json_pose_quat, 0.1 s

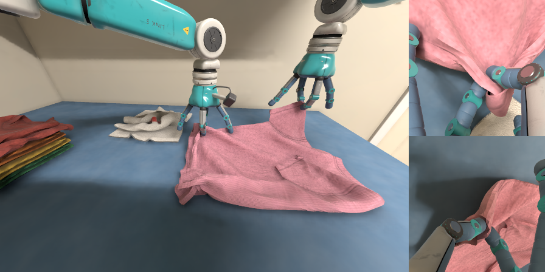R 562 -253 124, 1 0 -100, -100 6 -1, 0, tips 0 4 120, 76 0 122, 0 17 120, -80 0 121. L 520 21 59, -1 0 -100, -100 7 1, 0, tips 0 21 121, 76 0 122, 0 8 120, -75 0 122. Base. Head 3 32. Camera 167 4 252, 85 4 -52, 5 -100 0
{"right": {"position": [0.562, -0.253, 0.124], "rotation": [0.003, -0.684, 0.730, -0.003], "gripper": 0.000, "thumb": [0.000, 0.004, 0.120], "index": [0.076, 0.000, 0.122], "middle": [0.000, 0.017, 0.120], "ring": [-0.080, 0.000, 0.121]}, "left": {"position": [0.520, 0.021, 0.059], "rotation": [0.003, 0.683, -0.731, -0.004], "gripper": 0.000, "thumb": [0.000, 0.021, 0.121], "index": [0.076, 0.000, 0.122], "middle": [0.000, 0.008, 0.120], "ring": [-0.075, 0.000, 0.122]}, "base": [0.000, 0.000, 0.000], "head": [0.050, 0.551]}

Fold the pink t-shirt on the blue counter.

{"right": {"position": [0.541, -0.252, 0.125], "rotation": [0.002, -0.684, 0.729, -0.002], "thumb": [0.000, 0.023, 0.102], "index": [0.075, 0.000, 0.122], "middle": [0.000, -0.013, 0.099], "ring": [-0.084, 0.000, 0.117]}, "left": {"position": [0.514, 0.022, 0.058], "rotation": [0.003, 0.682, -0.731, -0.004], "thumb": [0.000, -0.001, 0.108], "index": [0.075, 0.000, 0.122], "middle": [0.000, 0.035, 0.091], "ring": [-0.076, 0.000, 0.122]}, "head": [0.048, 0.551]}
